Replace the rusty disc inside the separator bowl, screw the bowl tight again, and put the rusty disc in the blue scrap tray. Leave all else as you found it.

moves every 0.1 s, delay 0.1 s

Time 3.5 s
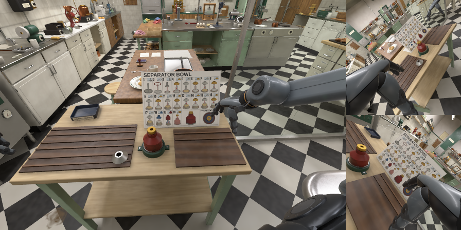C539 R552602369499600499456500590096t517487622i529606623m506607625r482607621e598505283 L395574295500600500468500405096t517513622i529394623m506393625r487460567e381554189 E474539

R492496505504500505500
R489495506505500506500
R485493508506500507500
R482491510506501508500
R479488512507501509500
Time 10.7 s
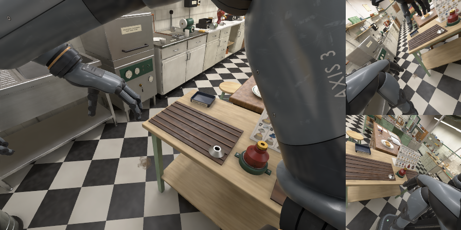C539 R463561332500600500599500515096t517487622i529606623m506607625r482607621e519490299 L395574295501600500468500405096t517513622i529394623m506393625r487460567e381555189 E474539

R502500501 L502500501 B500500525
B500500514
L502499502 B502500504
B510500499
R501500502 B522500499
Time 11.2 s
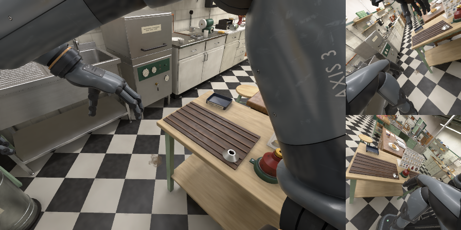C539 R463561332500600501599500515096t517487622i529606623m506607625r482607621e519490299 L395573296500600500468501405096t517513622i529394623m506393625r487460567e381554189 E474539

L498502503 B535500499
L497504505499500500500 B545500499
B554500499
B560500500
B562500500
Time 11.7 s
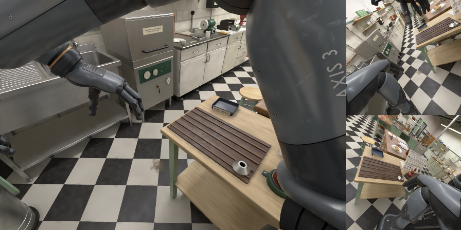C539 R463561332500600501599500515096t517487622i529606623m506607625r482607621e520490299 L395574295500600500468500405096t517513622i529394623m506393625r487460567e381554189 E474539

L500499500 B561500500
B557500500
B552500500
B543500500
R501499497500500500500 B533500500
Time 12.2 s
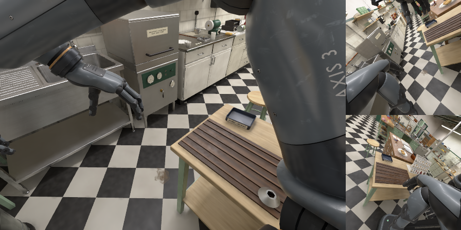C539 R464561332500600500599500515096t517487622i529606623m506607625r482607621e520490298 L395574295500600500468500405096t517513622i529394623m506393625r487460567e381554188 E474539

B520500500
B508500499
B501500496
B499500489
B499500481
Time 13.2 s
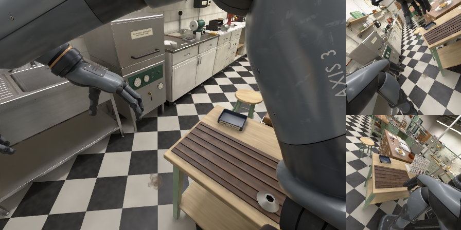C539 R464561332500600500599500515096t517487622i529606623m506607625r482607621e520490299 L395574296500600500468500405096t517513622i529394623m506393625r487460567e381554188 E474539

B500500444
B500500438
B500500433
R501500501500501500500 B500500429
B500500426
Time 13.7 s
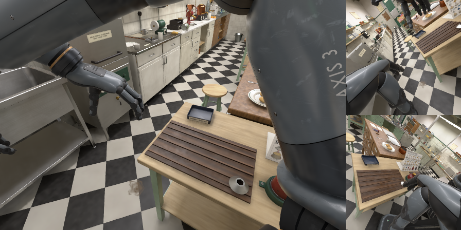C539 R464561332500600500599500515096t517487622i529606623m506607625r482607621e520490299 L395574296500600500468500405096t517513622i529394623m506393625r487460567e381554189 E474539

B500500423
L501500500 B500500420
B500500417
B500500416
B500500415
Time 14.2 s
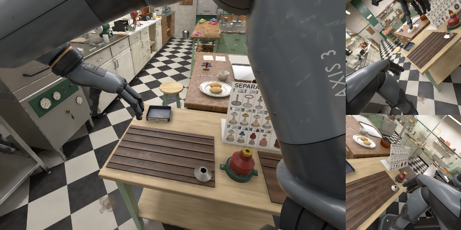C539 R464561332500600500599500514096t517487622i529606623m506607625r482607621e520490299 L395574296500600500468500405096t517513622i529394623m506393625r487460567e381554189 E474539

L501499500 B500500415
B500500416
B500500417
B500500419
B500500422
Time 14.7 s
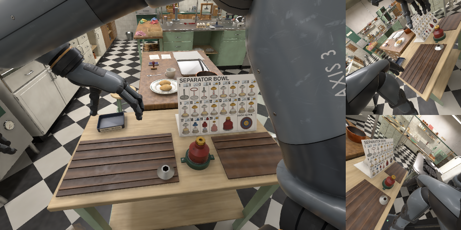C539 R464561332500600500599500514096t517487622i529606623m506607625r482607621e520490299 L395573296500600500468500405096t517513622i529394623m506393625r487460567e381553189 E474539

B500500426
B500500429
L500500499 B500500434
B500500439
B500500443
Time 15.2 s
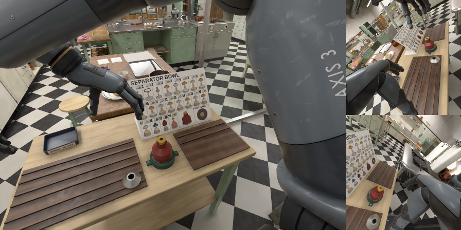C539 R464561332500600500599500514096t517487622i529606623m506607625r482607621e520490299 L395573296500600500468500405096t517513622i529394623m506393625r487460567e381553189 E474539

B500500449
B500500455
B500500462
R499500499 L499499499 B500500468
B500500475
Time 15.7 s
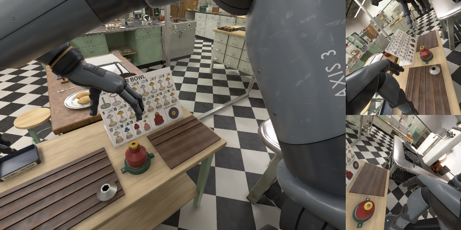C539 R464561332500600500599500514096t517487622i529606623m506607625r482607621e520490299 L395574296500600500468500405096t517513622i529394623m506393625r487460567e381554189 E474539

B500500482
R499499499500499500500 L500500498 B500500490
hold
hold
hold
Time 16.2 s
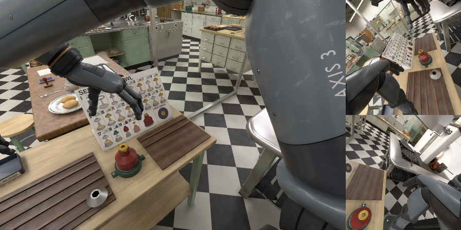C539 R463561332500600500599500515096t517487622i529606623m506607625r482607621e519490299 L395573295500600500468500405096t517513622i529394623m506393625r487460567e381554188 E474539

hold
hold
hold
R500505500e500505500 L500505500e500505500
R500512500e500513500 L500512500e500513500
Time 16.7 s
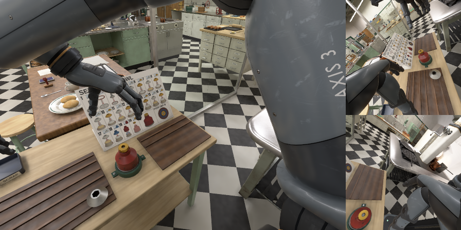C539 R463561332500600500599500515096t517487622i529606623m506607625r482607621e520490299 L395573295500600500468500405096t517513622i529394623m506393625r487460567e381554189 E474539

R500520500e500519500 L500520500e500520500
R500525500e500521501 L500525500e500522499
R500525500e500521501 L500524500e500522499
R500521500e500520500 L500521500e500521500
R501519500e500520500 L501519500e500519500
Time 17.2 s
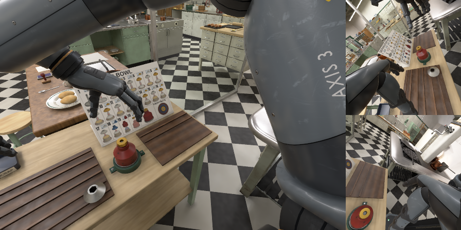C539 R463562332500600500599500515096t517487622i529606623m506607625r482607621e519491299 L395575295500600500468500405096t517513622i529394623m506393625r487460567e381555188 E474539

R501519500e501520500 L501519500e500519500
R501520500e501520500 L500519500e500520500
R500520500e500520500 L500520500e500520500
R500516500e500519499 L500516500e500518501
R500509500e501515499 L500509500e499513502
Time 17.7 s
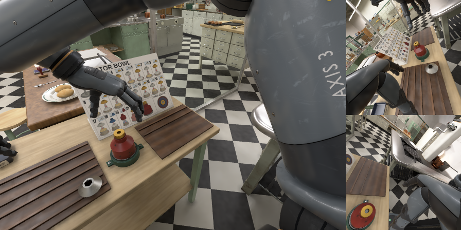C539 R463562332500600500599500515096t517487622i529606623m506607625r482607621e519490299 L395575295500600500468500405096t517513622i529394623m506393625r487460567e381555188 E474539

hold
hold
hold
hold
hold
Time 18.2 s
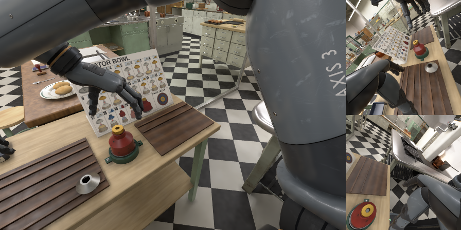C539 R463561332500600500599500515096t517487622i529606623m506607625r482607621e520490299 L395573295500600500468500405096t517513622i529394623m506393625r487460567e381554189 E474539

E509500
E532501
R500500499 E563502
E588502
E596502
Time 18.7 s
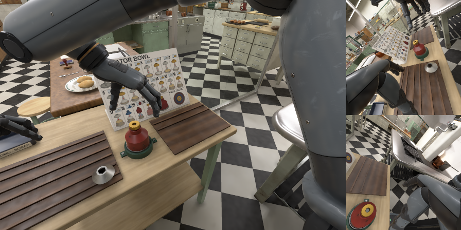C539 R480561337500600500600500499096t517487622i529606623m506607625r482607621e530490295 L407573312500600500453500412096t517513622i529394623m506393625r487460567e376554209 E484539

E581502
E551501
hold
hold
hold
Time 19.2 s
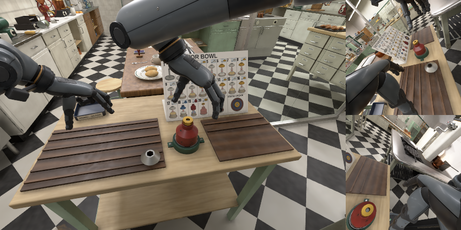C540 R517560339500600500594500466096t517487622i529606623m506607625r482607621e550490282 L439573339500600500427500432096t517513622i529394623m506393625r487460567e376554252 E503540

hold
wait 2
R500503504t500503501i500497501m500497500r500497500 Lt500497501i500503501m500503500
R500506508t500508502i499492501m500491500r501491500 Lt500492502i499508501m500509500
R499508511t500511502i499489501m500488500r501488500 Lt500488502i499511501m500512500
R499509511t500511501i499488500m500488500r501488500 Lt500490501i499512500m500512500
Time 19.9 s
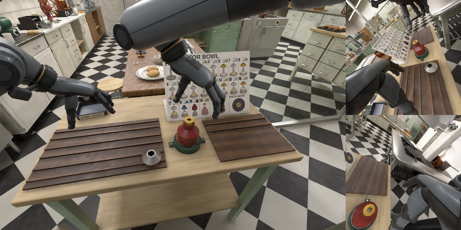C540 R517562340500600500594500465096t517490623i529602625m506604625r482603621e550491284 L440573339500600500426500433096t517510623i529398625m506396625r487460567e376554253 E503540

R499508511t500512500i499489500m500488500r501488500 Lt500489500i499511500m500512500
R500507510t500510500i499488500m500488500r501488500 Lt500490500i499512500m500512500
R500507510500500499500t500510500i499488500m500488500r501488500 Lt500490500i499512500m500512500
R499508511t500511500i499488500m500488500r501488500 Lt500489500i499511500m500512500
R499509511t500510500i499488500m500488500r501488500 Lt500490500i499512500m500512500
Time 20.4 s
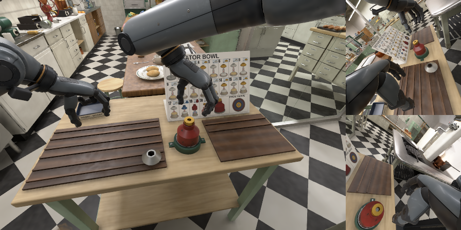C540 R517566346501600500594499465060t517507624i527583625m506584625r484584621e547495288 L440573339500600500426500433060t517493624i527417625m506416625r487460567e376554253 E503540

R499509510t500509500i499488500m500488500r501488500 Lt500491500i499512500m500512500
R499508509t500509500i499488500m500488500r501488500 Lt500491500i499512500m500512500
R500508509t500510500i499489500m500488500r501489500 Lt500490500i499506500m500505500
R500510509500500500500t500511500i499494500m500495500r501494500 Lt500489500i500504500m500505500
R499511508t500505500i500498500m500499500r500496500 Lt500496499i500504499m500504499
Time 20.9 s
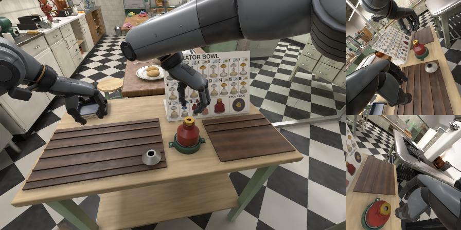C540 R516571352501600500594499465028t517521624i525565625m506566625r486566621e545500292 L440573339500600500426500433029t517479624i525434625m506433625r487460567e376554253 E503540

R499511507t501511497i499493498m500496499 Lt501484495i499510497m500511496r500500498
R500511506t500503500i500499500m500497500 Lt500499500i500501500m500501500r500501500
R500512504t500507498i500496499m500498499 Lt501488497i500504499m500504499r500500499
R500513502t501517495i499492497m500496498e495504502 Lt499505502i500495501m500495502r500500501
R500513500t500501500i500501500m500499500
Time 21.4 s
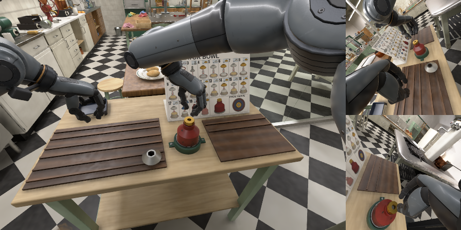C540 R516577355501600499594499465012t517532623i525560624m506561624r486562621e543505295 L440573339500600500426500433012t517468622i525439624m506439623r487460566e376554253 E503540

R500513500t499496502i500504501m500501501 Lt499506502
R501513500t499491503 Li500498501
R501511500 L500500500
R500509500
R500508500
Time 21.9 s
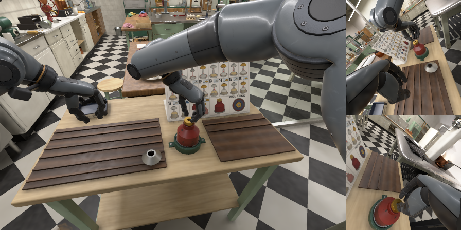C540 R516584355501600500594499465012t517533624i525561624m506561625r486562621e542507296 L440573339500600500426500433019t517471624i525435625m506436624r487460567e376554253 E503540

R500508500
R500507499
R500506499
hold
R501505500
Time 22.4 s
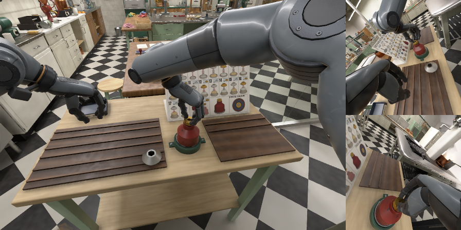C540 R516587356501600500594499465012t517533623i525561624m506562625r486562621e542508297 L440573339500600500426500433019t517471624i525435625m506436624r487460567e376554253 E503540

R501505500499501499500t499499500 L501500501
Rt499498500 L501500501
hold
Rt500498501
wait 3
L501500502
hold
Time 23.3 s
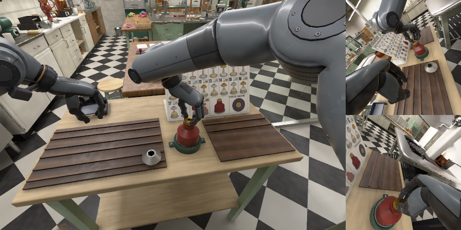C540 R516586356501600501593499464013t517532624i525561624m506562625r486562621e542508297 L440573339500600500426500433019t517471624i525435625m506436624r487460567e376554253 E503540

L500500501
hold
R500504500t500492500i501506500m500506500r499506500
R499500502t500485500i501512500m500511500r499510500
R499499502t500476500i502516500m500516500r499516500
R500498501t500484500r499511500
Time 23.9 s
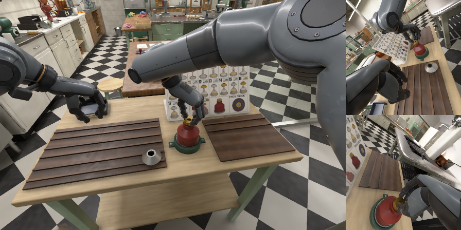C540 R516586356501600500593499464023t517527624i525566624m506567625r486567621e542509297 L440573340500600500426500433019t517471624i525435625m506436624r487460567e376554253 E503540

Rt500495500r499508500
Rt500502500
hold
hold
hold
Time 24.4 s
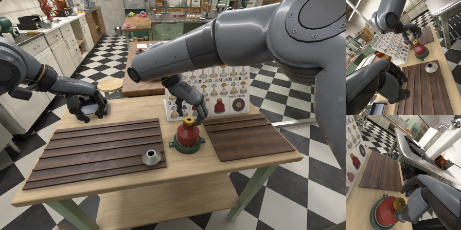C540 R516586356502600500593498464047t517514624i526578624m506578625r485579621e542509297 L440573340500600500426500433019t517471624i525435625m506436624r487460567e376554253 E503540

hold
R500502500
R500506500
R500510500
R500511500
R500508500
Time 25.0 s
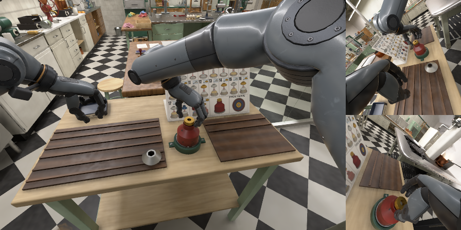C540 R516588356502600500593498464047t517515624i526578624m506578625r485579621e541510298 L440573340500600500426500433019t517471624i525435625m506436624r487460567e376554253 E503540

R501503500
hold
hold
hold
Rt500506500i500495500m500494500r501494500
Rt500512500i499489500m500489500r501488500
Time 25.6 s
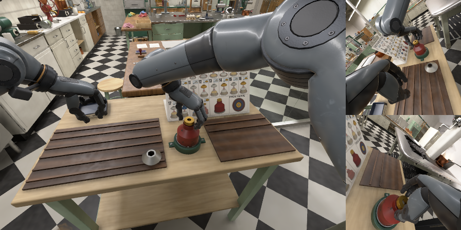C540 R516590356502600500593498464047t517515624i526578624m506578625r485579621e541511298 L440573340500600500426500433019t517471624i525435625m506436624r487460567e376554253 E503540

R499500500t500512500i499488500m500488500r501488500
Rt500504500i500498500m500499500r500494500
Rt501516496i500494498m500496498
Rt503531489i499486495m500491496
Rt504535486i499482494m500488496
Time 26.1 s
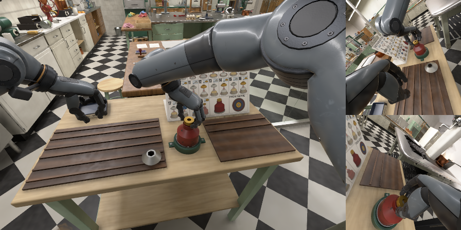C540 R515590356502600500593498464031t517523624i526570624m506572625r486567621e541511298 L440573340500600500426500433019t517471624i525435625m506436624r487460567e376554253 E503540

Rt503525491i499487496m500490496
R501499498500499500500t503527490i499485496m500488496
R502499499t503531488i499483495m500487496
R501499499500496501500t504535485i498481494m500486495
R501499499500492500500
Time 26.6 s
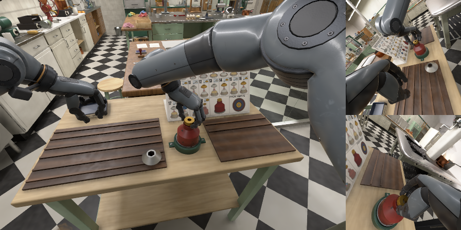C540 R515591356502600499594498465028t517526623i525568624m506572624r486568621e541511298 L440573339500600500426500433019t517471624i525435625m506436624r487460567e376554253 E503540

R501499498500484500500t504538484i498478493m500482495r500496500e502489494
R501499498500475500500
R501499498500465500500
R501500497499454501500
R502500497499448501500t504536485i499482494m500484494e528474482
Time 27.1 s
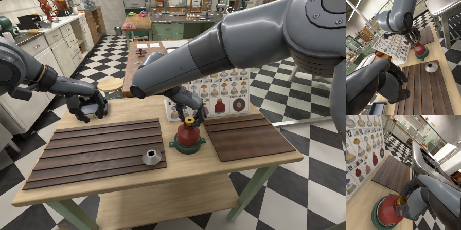C540 R515590356502600500600498503027t517526623i525567624m506571625r486564621e545504295 L440573339500600500426500433019t517471624i525435625m506436624r487460567e376554253 E503540

R502500497500446500500t503534487i499483495m500485495
R503500497500446500500t503532488i499484495m500486495
R504500497499446500500t503531489i499485495e546488484
R505500497499446501500t503530489e550495485
R505501497499446501500t502529490i499486496m500487496e561510491
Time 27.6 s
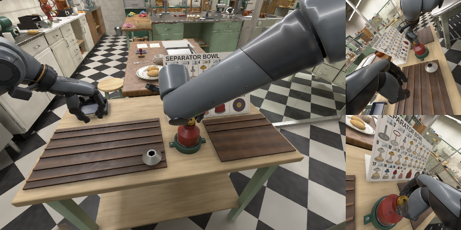C540 R515590355502600500551499586027t517525623i525567624m506571625r486564621e564494287 L440573340500600500426500433019t517471624i525435625m506436624r487460567e376554253 E503540

R505501498499447500500e566524495 L502500500
R506501499499447500500t502530489i499485495e554525493
R506501500499452501500e534515491
R505502500499461501500
R504502501499467500500t501532488i499483495m500485495e513510500
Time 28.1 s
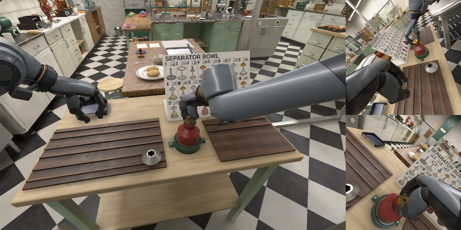C540 R515590354502600499458501591027t518526623i525568624m506571625r486564621e590502283 L440573340500600500426500433019t517471624i525435625m506436624r487460567e376554253 E503540

R505502502499469500500t501534487i499482495e520523506
R505502502499468500500i499481494e525538511
R506502503499467500500e523547514 L502500501
R506502503499466500500t501532487i499482494e517549515
R506502503499460500500e508553520
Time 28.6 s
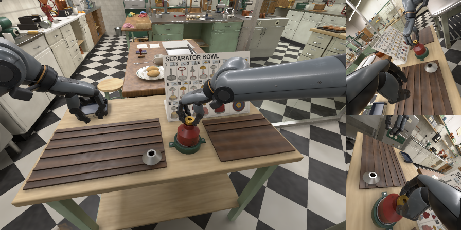C540 R515590354501600500413501549027t517526623i525568624m506572625r486564621e601516287 L440573340500600500426500433019t517471624i525435625m506436624r487460567e376554254 E503540

R506502504499452499500e493550527
R505502504498448500500e477537530
R504502504498446500500e463524532
R502502505499446499500e454517530
R501502505499446499500e448511526
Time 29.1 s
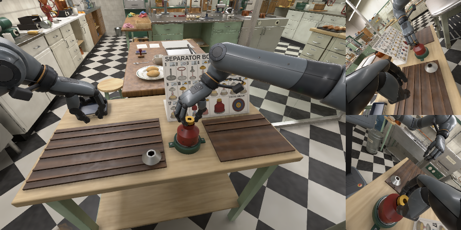C540 R516590355500600500407500462027t516527623i525568624m506572625r486564621e594538300 L440573340500600500426500433019t517471624i525435625m506436624r487460567e376554253 E503540

R501502505499445499500e444504521
R500501505500446499500t503532488m500483494e445501516
R499501504500449499500e450497510
R498502503500453499500e453480503
R498501502500457499500e456467497
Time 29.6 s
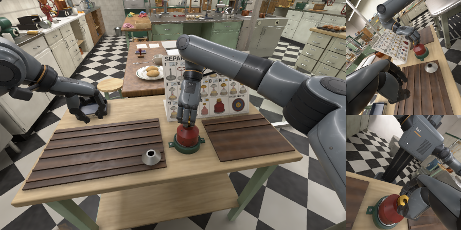C540 R517590356500600499482499402027t515527623i525568624m506573625r486564621e567541310 L440573340500600500426500433019t517471624i525435625m506436624r487460567e376554253 E503540

R498501501500460499500e462469494
R498501501500464500500e474478494
R498500500500473500500
R498499499500482500500t505533487m500483494
R498500499500491500500
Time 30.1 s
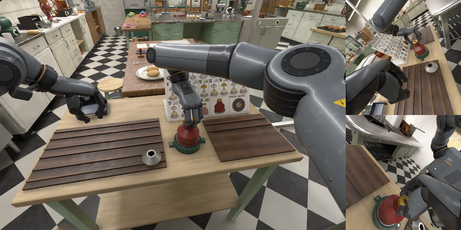C540 R517590356501600499548499412027t515526623i525567624m506572625r486564621e551528308 L440573340500600500426500433019t517471624i525435625m506436624r487460567e376554253 E503540

hold
hold
R499500499e496495498
Re492490496
Re489488495
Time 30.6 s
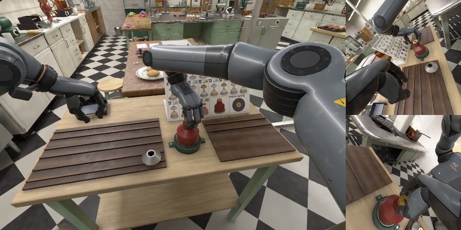C540 R516590356501600499555498416027t516526623i525567624m506572625r486564621e550527307 L440573340500600500426500433019t517471624i525435625m506436624r487460567e376554253 E503540

Re488488494
Rt504530489i499484495m500485495e487490494
Rt502514496i499493498m500493498
R499500499501502500500t500499500i500501500m500500501
R500500499501505500500m500501500r500501500e505502502
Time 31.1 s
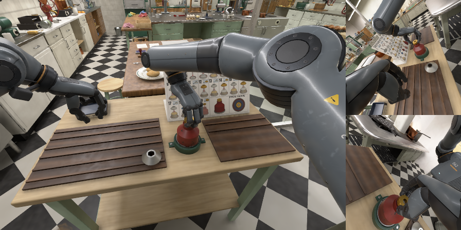C540 R516590356501600499555498416028t516526623i525568624m506572625r486564621e545522305 L440573340500600500426500433019t517471624i525435625m506436624r487460567e376554253 E503540

R500500499500509500500t500499500i500501500m500502500r500502500e508507504
R500500500500517500500t500499500i500502500m500502499r500503500
R500500500500526500500t500497500i500503500m500504500r500505500
R501500500500537500500t500491500i501508500m500507500r499511500e519508504
R502500500501546500500t501493500i501509500r499511500e533507504
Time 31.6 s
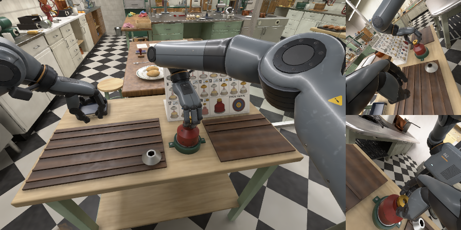C540 R516590356501600499531499405034t516523623i526571624m506576625r486567621e548525306 L440573340500600500426500433019t517471624i525435625m506436624r487460567e376554253 E503540

R503500499501550500500m500502500e547506502
R503500498500551500500t501499500i500501500m500498499e557508497
R502500498500551501500i500498500m500496499e563512492
R502499498501551501500m500497500e562509486
R501498499501551500500e556504480
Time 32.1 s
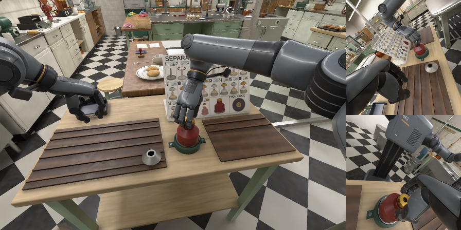C540 R517591356502600499442500418046t517516623i526579624m506578624r485578621e574529306 L440573340500600500426500433019t517471624i525435625m506436624r487460567e376554253 E503540

R500499499501551500500
R500500498501550501500t500501500
R500499498502551501500e529472469
R499499498502548500500i500499500
R499499498501544500500e504463475
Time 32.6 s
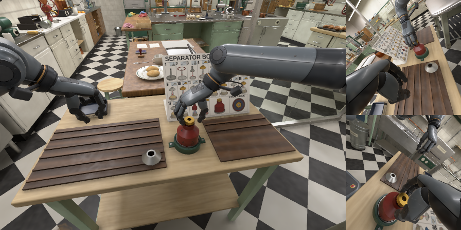C540 R517590355502600499400502501045t517516623i526578624m506578625r485578621e597523293 L440573340500600500426500433019t517471624i525435625m506436624r487460567e376554253 E503540

R498500499501539501500
R498500499502531500500e483460484
R498500499501526500500
R499500499501524500500e465459487
R500500499501524500500e466466487
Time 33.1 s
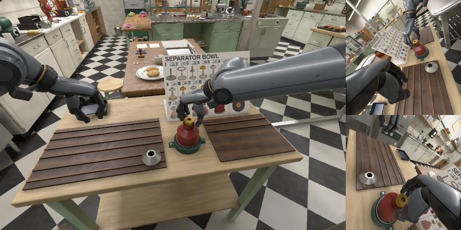C540 R516590355501600499423502564044t517517623i526577624m506577625r485578621e592504283 L440573340500600500426500433019t517471624i525435625m506436624r487460567e376554253 E503540

R500500499501525499500e485486493
R500501499500527500500e505505502
R500500501501527501500e513514508
R500500501501530500500e509516512
R499500501500539500500
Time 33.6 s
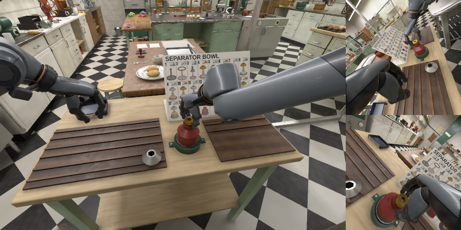C540 R516590355501600499462501592044t517517623i526577624m506577625r485578621e587498282 L440573340500600500426500433019t517471624i525435625m506436624r487460567e376554253 E503540

R497499501500548500500
R497499501501551499500
R498500501501551499500e453495514
R499500501500551499500
R500500500500551499500e453505514
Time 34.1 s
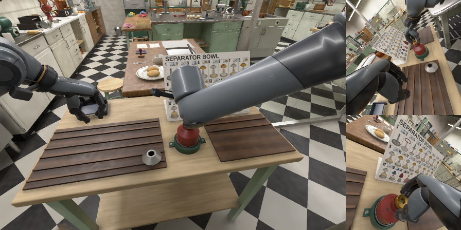C540 R516590355501600500546500589044t517517623i526577624m506577625r485578621e572498289 L440573340500600500426500433019t517471624i525435625m506436624r487460567e376554253 E503540

R499501500500551500500
R499501500500551500500e460516514
R500501501500551499500e461518512
R500500501500549499500
R500500500499544500500
